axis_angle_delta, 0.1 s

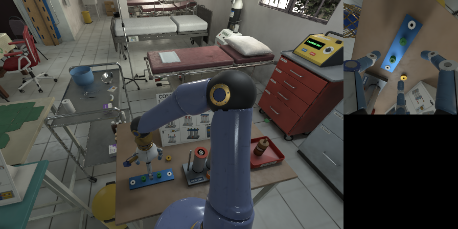R 394 148 105, -3 -1 -100, 100 0 -3, 98, tips 0 -57 147, 49 28 147, -49 29 147. Base. Camera 21 133 760, 71 -16 -69, -23 -97 0

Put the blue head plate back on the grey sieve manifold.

position: 0.0 -0.1 -2.8; rotation: 0.60 -0.80 0.05 0.5; gripper: 9.8; thumb: 0.0 0.0 0.0; index: 0.0 0.0 0.0; middle: 0.0 0.0 0.0
base: 0.0 0.0 0.0
